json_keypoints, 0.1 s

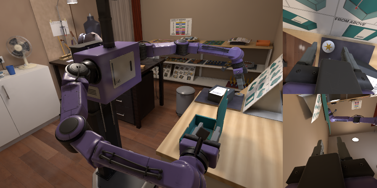R 611 -213 223, 3 100 0, -100 3 -4, 40. L 666 526 88, 32 -2 -95, -3 -100 1, 71. Base. Camera 678 -673 573, -50 75 -44, 85 53 -7
{"right": {"points": [606.8, -332.9, 223.4, 640.8, -214.0, 224.6, 580.7, -212.0, 222.0]}, "left": {"points": [627.8, 528.3, 201.6, 664.5, 480.9, 88.1, 667.2, 571.9, 87.6]}, "base": [0.0, 0.0, 0.000]}

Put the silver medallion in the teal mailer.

{"right": {"points": [606.6, -332.9, 223.4, 640.5, -213.9, 224.7, 580.5, -212.0, 222.0]}, "left": {"points": [628.0, 526.6, 194.6, 665.3, 480.3, 80.9, 668.1, 571.3, 81.2]}}
